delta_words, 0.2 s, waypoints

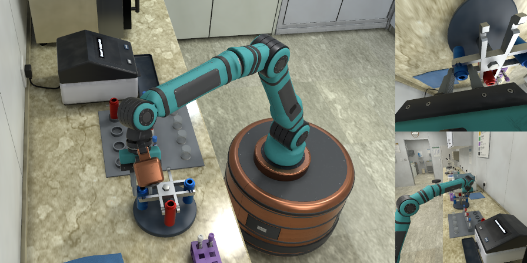R -70 1112 879, 10 89 -45, 98 0 22, 31. Camera 1225, 5 70 71, 100 -8 0

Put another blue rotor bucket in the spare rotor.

R up 1 tipaway 0 open 15
